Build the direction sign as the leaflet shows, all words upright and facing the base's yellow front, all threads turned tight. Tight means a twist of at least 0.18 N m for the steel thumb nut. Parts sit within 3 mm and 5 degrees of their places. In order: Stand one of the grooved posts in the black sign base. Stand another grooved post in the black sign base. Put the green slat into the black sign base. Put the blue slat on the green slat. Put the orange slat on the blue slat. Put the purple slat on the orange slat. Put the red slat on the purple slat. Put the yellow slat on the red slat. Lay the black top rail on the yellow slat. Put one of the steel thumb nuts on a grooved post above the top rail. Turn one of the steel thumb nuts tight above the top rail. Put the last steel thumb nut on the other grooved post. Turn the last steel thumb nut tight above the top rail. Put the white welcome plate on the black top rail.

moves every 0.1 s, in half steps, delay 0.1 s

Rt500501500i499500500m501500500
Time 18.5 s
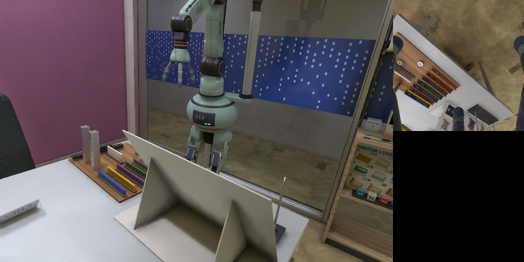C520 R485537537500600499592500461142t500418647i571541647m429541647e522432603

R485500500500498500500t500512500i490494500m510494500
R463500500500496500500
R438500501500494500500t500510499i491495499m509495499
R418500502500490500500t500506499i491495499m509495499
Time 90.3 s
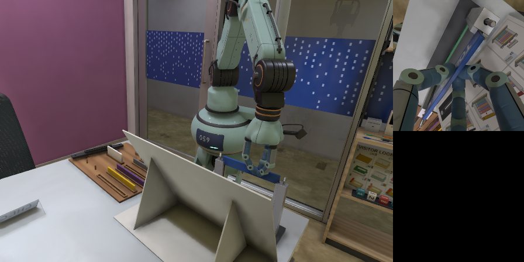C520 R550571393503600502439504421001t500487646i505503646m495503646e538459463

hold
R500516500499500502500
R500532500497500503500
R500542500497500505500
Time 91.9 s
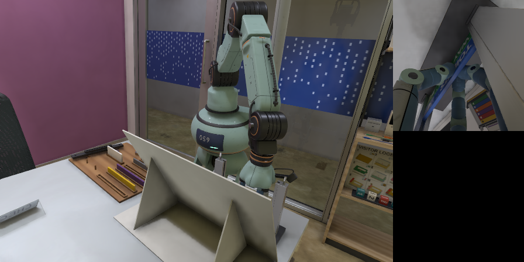C520 R550602393500600500438500421001t500487646i505503645m495503646e540475451

Rt500514492i484490488m517490488
Rt500505498i494496497m506496497
Rt500499500i501500500m499500500
Rt500497500i503501500m497501500
Rt500496499i504502499m496502499
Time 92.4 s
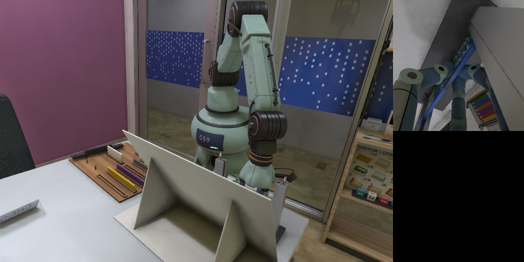C520 R550602393500600500438500421006t500484647i507505646m493505646e540475451

Rt500489500i512507500m488507500
Ri513507501m488507501
Rt500497500i509505501m491505501
hold
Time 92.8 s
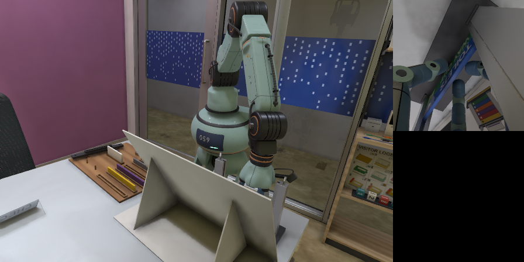C520 R550602393500600500438500421029t500475647i518511646m481511646e540475451

Rt500502500
R500496500
R500476500
R500452500
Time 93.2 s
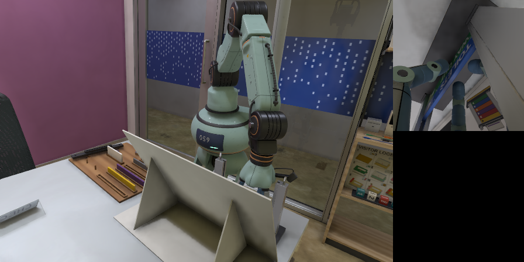C520 R550600393500600500438500421030t500477647i519512646m480512647e540474451

R500428500
R500412500
R500402500
R500402500
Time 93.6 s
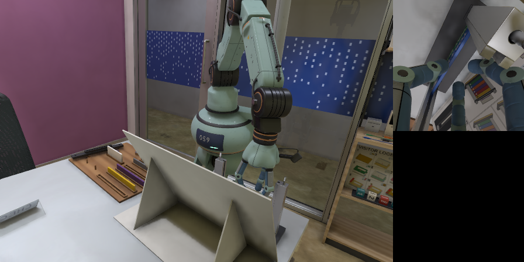C520 R550582393500600500438500421030t500477647i519512646m480512647e539463459

R499404498
R499412498
R500432500
R499456502t500499500i501500500m499500500
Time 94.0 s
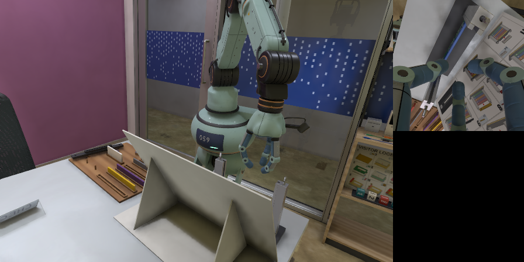C520 R550563393500600500438500421030t500477647i519512646m480512647e538455467

R485478514
R467490532
R446496552
R432494567500502500500
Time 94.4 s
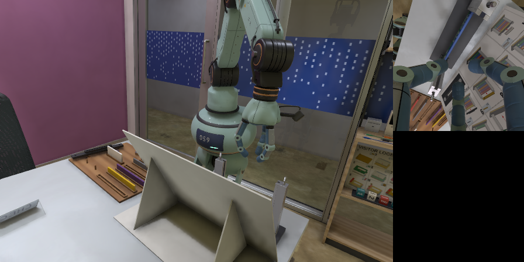C520 R543560400500600500438500421031t500476647i520512646m479512647e535450473

R427494574
R426494577
R426494577
R426492577502502499500
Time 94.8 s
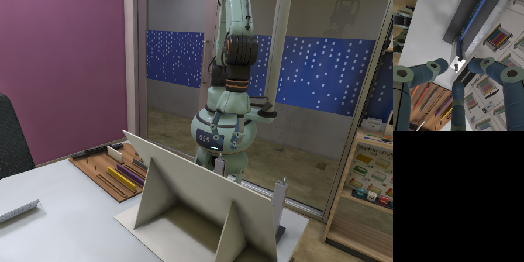C520 R527559417500600499438500422031t500476647i520512646m479512647e529442485

R424494577
R424496575
R425500575501502502500
R426504577
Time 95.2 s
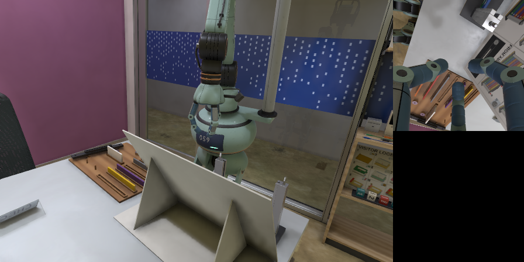C520 R511558433501600499437500423031t500476647i520512646m479512647e524437497

R426510577502502501500
R425516575
R429526572
R432538569501502502500
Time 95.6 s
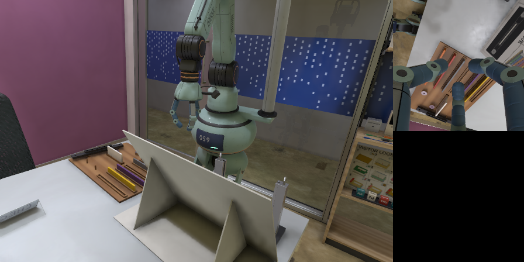C520 R495561450501600499436500423031t500476647i520512646m479512647e521436503

R439556563
R446572552
R456586542502502501500
R465596533
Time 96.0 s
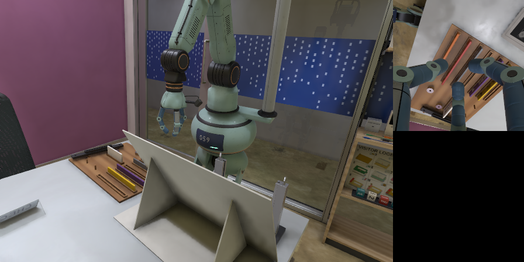C520 R484576462501600500435500424032t500476647i520512646m479512647e512440497

R474596526
R478590525
R483570519
R489548511
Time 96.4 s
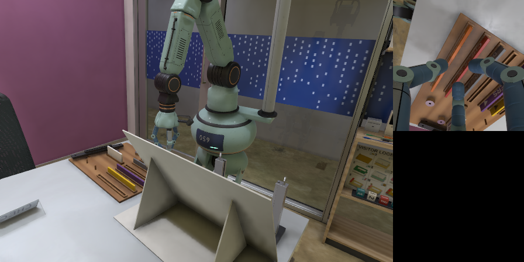C520 R478595467501600500435501424032t500476647i520512646m479512647e499450486

R495526505
R499508502
hold
hold
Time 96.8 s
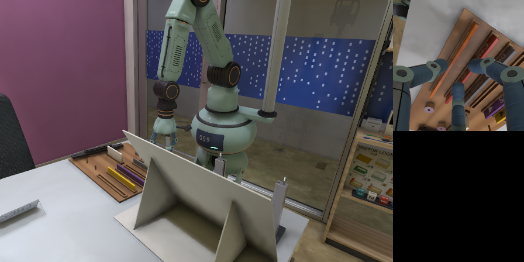C520 R478598468500600500435500424032t500476647i520512646m479512647e497453485

R501518498500502500500m501500500
R503534497t500505498i494497497m507496497
R503538497t500503500i498499500m502499500
R501534498t500506498i493496497m508496497
